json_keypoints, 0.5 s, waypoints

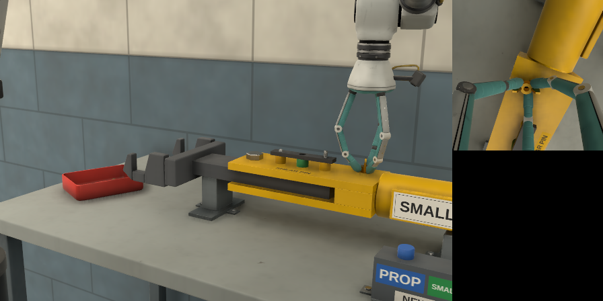R 654 -306 142, 0 0 -100, -99 17 0, 12, tips 0 -14 199, 10 5 199, -11 7 200. Base. Camera -342 -616 420, 82 52 -24, 53 -85 1
{"arm": {"points": [653.3, -306.1, 262.3, 669.6, -308.8, 142.4, 637.8, -303.4, 142.3], "thumb": [0.0, -13.7, 199.4], "index": [9.5, 5.4, 199.2], "middle": [-10.7, 7.4, 199.9]}, "base": [0.0, 0.0, 0.000]}

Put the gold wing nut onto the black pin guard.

{"arm": {"points": [652.2, -304.6, 283.8, 662.7, -306.3, 163.8, 642.7, -302.9, 163.7], "thumb": [0.0, -3.7, 196.4], "index": [-1.5, -0.6, 195.2], "middle": [2.3, -1.7, 194.9]}, "base": [0.0, -0.1, 0.000]}
